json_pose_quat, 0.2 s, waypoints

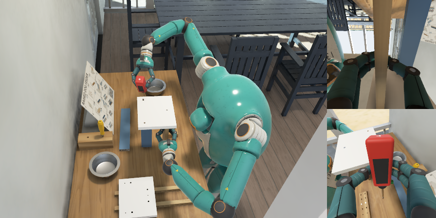R 395 -221 399, 32 75 -58, 91 -42 -4, 35, tips 0 -26 145, 12 26 147, -12 26 146. L 313 -37 232, -19 -98 -2, 98 -19 3, 11, tips 0 14 145, 12 -14 146, -12 -13 146. Base. Camera 619 884 1283, -22 -70 -68, -96 27 4
{"right": {"position": [0.395, -0.221, 0.399], "rotation": [0.262, -0.754, -0.470, -0.376], "gripper": 0.035, "thumb": [0.000, -0.026, 0.145], "index": [0.012, 0.026, 0.147], "middle": [-0.012, 0.026, 0.146]}, "left": {"position": [0.313, -0.037, 0.232], "rotation": [0.454, 0.559, 0.445, -0.532], "gripper": 0.011, "thumb": [0.000, 0.014, 0.145], "index": [0.012, -0.014, 0.146], "middle": [-0.012, -0.013, 0.146]}, "base": [0.000, 0.000, 0.000]}

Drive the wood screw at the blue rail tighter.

{"right": {"position": [0.398, -0.195, 0.451], "rotation": [0.291, -0.723, -0.443, -0.443], "gripper": 0.020, "thumb": [0.000, 0.012, 0.125], "index": [0.012, -0.007, 0.133], "middle": [-0.012, -0.005, 0.134]}, "left": {"position": [0.312, -0.037, 0.233], "rotation": [0.454, 0.560, 0.445, -0.531], "gripper": 0.000, "thumb": [0.000, -0.022, 0.121], "index": [0.012, 0.016, 0.129], "middle": [-0.012, 0.014, 0.132]}}
